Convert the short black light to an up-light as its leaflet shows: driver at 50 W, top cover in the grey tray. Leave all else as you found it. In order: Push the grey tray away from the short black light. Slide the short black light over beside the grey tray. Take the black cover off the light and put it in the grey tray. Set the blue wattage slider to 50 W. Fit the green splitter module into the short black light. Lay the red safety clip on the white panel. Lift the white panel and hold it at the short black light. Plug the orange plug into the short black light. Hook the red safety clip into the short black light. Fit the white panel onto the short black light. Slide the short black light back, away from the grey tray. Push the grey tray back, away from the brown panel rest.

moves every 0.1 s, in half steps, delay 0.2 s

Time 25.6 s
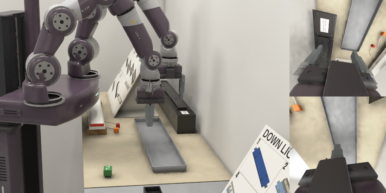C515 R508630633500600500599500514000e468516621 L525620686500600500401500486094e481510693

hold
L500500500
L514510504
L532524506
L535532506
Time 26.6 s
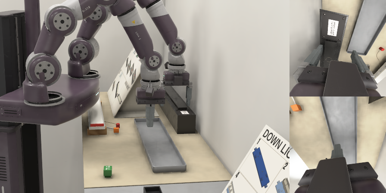C515 R508631633500600500599500514000e469517621 L533628687499600500401499486094e490516693

R500544500 L492500499
R497542500 L485500498
R492528499 L480498496
R485512498 L478498496
R483502496 L475498496
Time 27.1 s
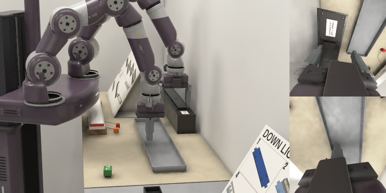C515 R508644633499600500599501514000e476525623 L532629687500600500401500486094e490516693

R485498498 L476498497
R487498498 L483498499
L492498499
hold
hold
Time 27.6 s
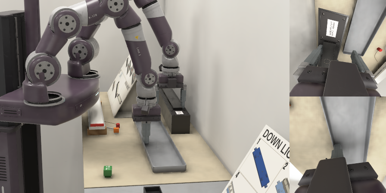C515 R505645633500600500599500514000e476525623 L527629687500600500401500486094e488515692

L497498500
R494498500 L501498499500500500500
R492498499 L506498500
R490498498 L510496502500502500500
R492498497 L511496501
R493500498 L510498499500502500500
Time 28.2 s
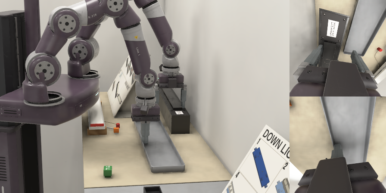C515 R504645633500600500599500514000e475525623 L528629687500600500401500486094e488515693

R492500499 L508498501
R490498498 L508498501500502500500
R490498498 L508502501
R490498498 L506506500
R490498498 L506506500501502499500
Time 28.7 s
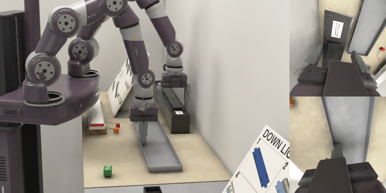C515 R502645632500600500599500514000e475524623 L531629687499600500401499488094e490516693

R490498498 L506506500
R490500498 L506506500499502499500
R490500498 L503506500
R492498499 L500508500500500500500
R492498499 L499510499
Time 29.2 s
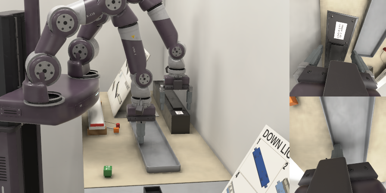C515 R500645632500600500599500514000e474524623 L533631687500600500401500490094e492518693

R490498498 L497510497
R490498498 L497508500
R490498498 L497508500
R490500498 L497508500
R490500498
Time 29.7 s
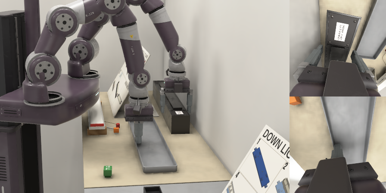C515 R498645632500600500599500514000e473523623 L534634687500600500401500490094e494520693

R487498498
R487498498
R489498499
R493498498 L499498499
hold
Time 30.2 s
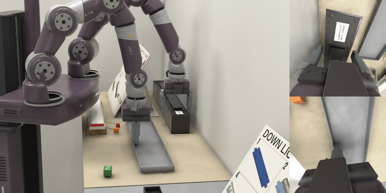C515 R496645631500600500599500514000e472522623 L533635687500600500401500490094e495521692

hold
L497498500500500500460
L497498500500500500460
L499498499500500500460
L497498500500500500490
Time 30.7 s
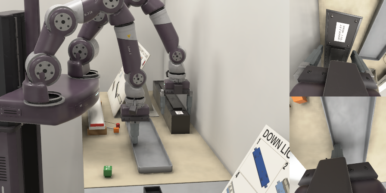C515 R495645631500600500599500514000e472522623 L533635687500600500401500490079e495521692

R500494500 L498498494500500500490
R503462497 L501498467500500500490
R508432491500504500500 L507498435500498500500
R521430463500526500500 L511498416
R535442434500548500514 L511498407
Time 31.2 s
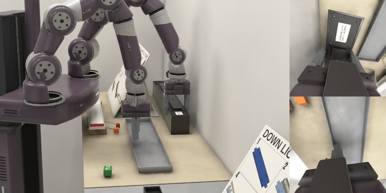C515 R496640631500600500599500514000e470520622 L534635684500600501401500489069e494521691

R542452420500558500507 L513496406497500500500
R545456415500564500500 L513496409499498501500
R546460414499564501500 L511496413
R549464417497564500500 L509494414497500500500
R559476419497564500500 L512494411
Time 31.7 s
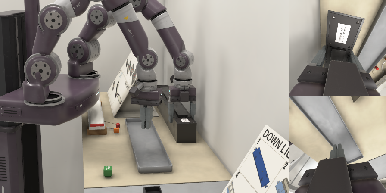C515 R507625613500600501594500466004e465512611 L538636661500600501401500487070e496525678

R567490422499564501500 L512494414499500499500
R575498425499564501500 L510494424497500500500
R578500428497564500500 L506496441497500500518
R576502429497564497500 L502494466497502500500
R575502431497562497500
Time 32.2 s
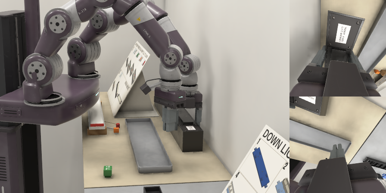C515 R525621592499600501558501419004e472516600 L541636639500600501401500485070e496531666

R564502443499552499500
R549502459499540499500
R525500477499522499500
R507498493 L497498508
R500498500499502499500 L492498534
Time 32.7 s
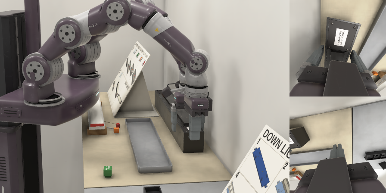C515 R542622577499600501515501401004e483528591 L541635636500600500401500486088e496532665

R499498501 L489498563
L485500588
L482498604
L482498609
L481498608
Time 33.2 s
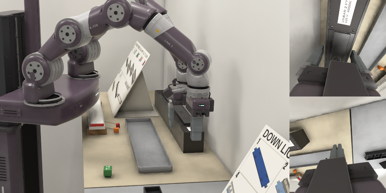C515 R542622576500600500514500401004e484529591 L539635652500600500401500486088e496528671

L482498604
L484498597
L485498577
L490498555
L493500528
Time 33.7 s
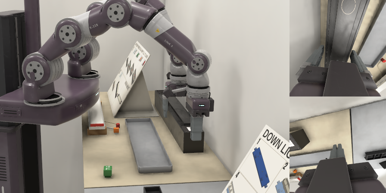C515 R542622576500600500514500401004e484529591 L535635679501600499401500486088e495522687

L497498508
L499498501
hold
hold
hold
hold
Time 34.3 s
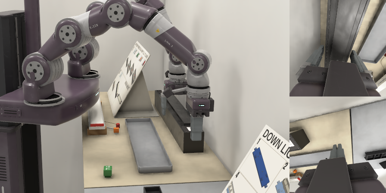C515 R543622576500600500514500401004e484529591 L534635685500600500401500486088e494521691

hold
R497496503
hold
R497498500
hold
L499498501500500500460
R499498501 L499498501500500500460
L499498501500500500460
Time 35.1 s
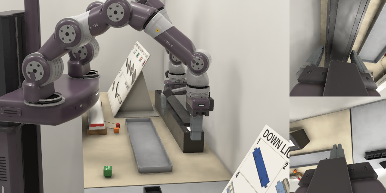C515 R542622576500600500514500401004e484529591 L534635685500600500401500486088e494521691

L497498500500500500490
L498498494500500500490
L502498466500500500490
L507498432
L513498409
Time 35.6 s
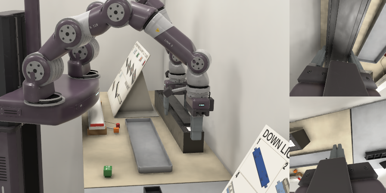C515 R542622577500600500514500401004e484529591 L534635684500600500401500485070e494521691

L515498399
L513498400
L513498403
L514496402
L512496402
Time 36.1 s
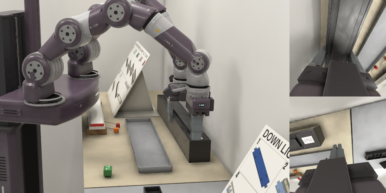C515 R543622577500600500514500401004e484529591 L537635662500600502401500484070e496525679

L503496409
L492496422
L475496447
L461496471
L451496487
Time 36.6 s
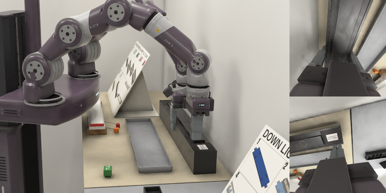C515 R543622577500600500514500401004e484529591 L538636640500600502401500485070e495530666

L454496493
L469496498
L484496500499498501514
L494496502499498501510
hold
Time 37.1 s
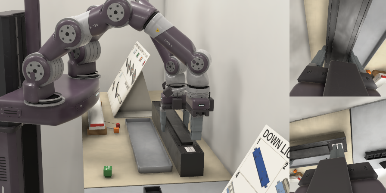C515 R542622576500600500514500401004e484529591 L529636636500600500401500486070e490527664

L500498503500500500500
hold
hold
L499498501
hold
